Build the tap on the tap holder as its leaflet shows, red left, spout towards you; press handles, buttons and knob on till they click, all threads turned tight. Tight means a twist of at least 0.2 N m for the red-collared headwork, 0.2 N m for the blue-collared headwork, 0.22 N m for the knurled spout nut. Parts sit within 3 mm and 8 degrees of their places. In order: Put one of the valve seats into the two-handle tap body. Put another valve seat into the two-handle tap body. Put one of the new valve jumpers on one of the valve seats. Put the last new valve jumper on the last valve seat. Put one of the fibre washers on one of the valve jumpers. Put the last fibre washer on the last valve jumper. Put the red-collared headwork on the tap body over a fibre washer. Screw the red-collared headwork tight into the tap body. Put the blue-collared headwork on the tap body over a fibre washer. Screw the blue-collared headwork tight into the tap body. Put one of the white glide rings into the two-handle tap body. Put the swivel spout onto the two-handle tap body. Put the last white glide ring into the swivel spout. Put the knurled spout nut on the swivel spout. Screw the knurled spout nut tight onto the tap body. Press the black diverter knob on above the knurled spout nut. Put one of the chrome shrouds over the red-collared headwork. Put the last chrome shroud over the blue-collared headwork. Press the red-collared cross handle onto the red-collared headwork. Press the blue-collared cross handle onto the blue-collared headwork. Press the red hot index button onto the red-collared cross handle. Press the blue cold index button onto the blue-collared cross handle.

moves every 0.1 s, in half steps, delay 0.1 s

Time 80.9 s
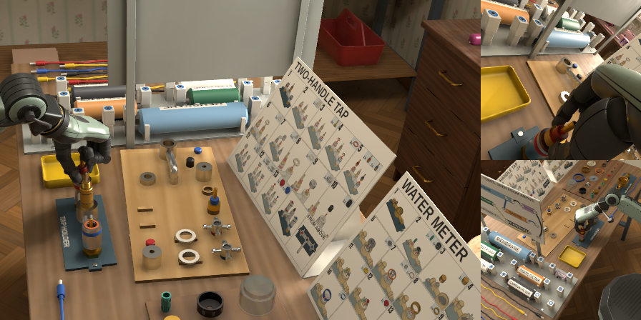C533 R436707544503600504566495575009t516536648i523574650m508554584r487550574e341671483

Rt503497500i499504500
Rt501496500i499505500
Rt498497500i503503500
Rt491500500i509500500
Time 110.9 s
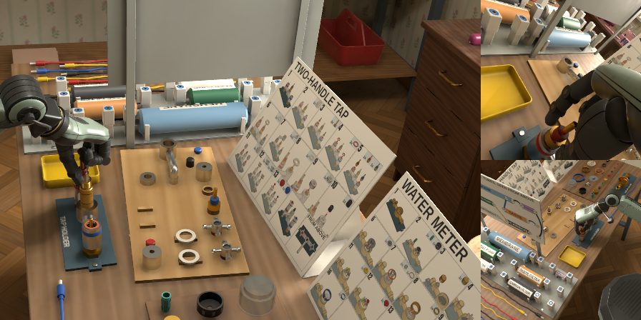C533 R436708544503600504566495575003t503540648i538570650m508554584r487550574e341671483

Rt512515498i492485495
Rt513509499i494490496
Rt514509499
Rt515509498i494490496
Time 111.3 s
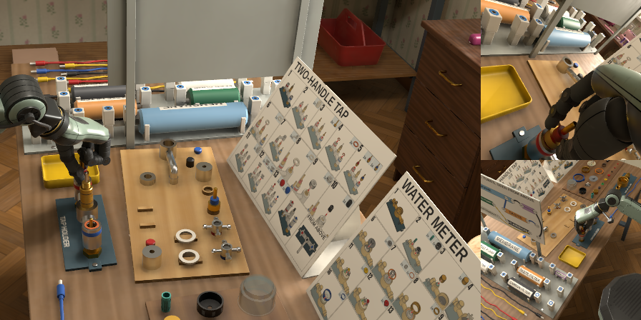C533 R436708544503600504566495575000t505542648i534568650m508554584r487550574e341671483

Rt515511497i494489495
Rt515512496i493489495
Rt515513495i493488494
Rt515515495
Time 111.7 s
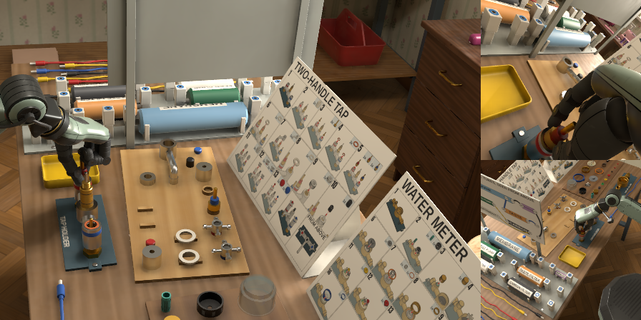C533 R436708544503600504566495575005t509538649i530571650m508554584r487550574e341671483

Ri496486495
Rt511517495
Rt504499500i498503500
Rt502496500i500505500
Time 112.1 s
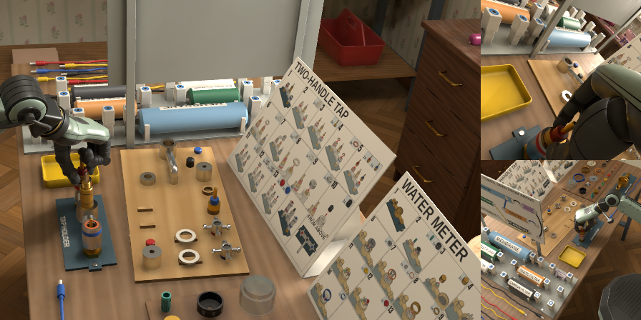C533 R436708544503600504566495575010t519535649i521574650m508554584r487550574e341671483

Rt499496500i501505500
Rt493498500i506502500
Rt487503500i512497500
Rt484507500i515493500
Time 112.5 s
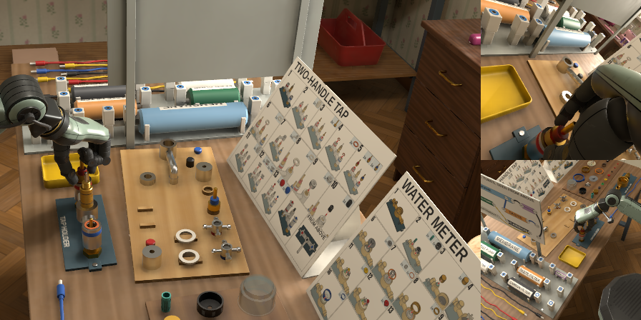C533 R436708544503600504566495575016t516531649i525579650m508554584r487550574e341671483

Rt488509499i511491499
Rt498511499i503490499
Rt507514499i495487497
Rt513515498i492485495
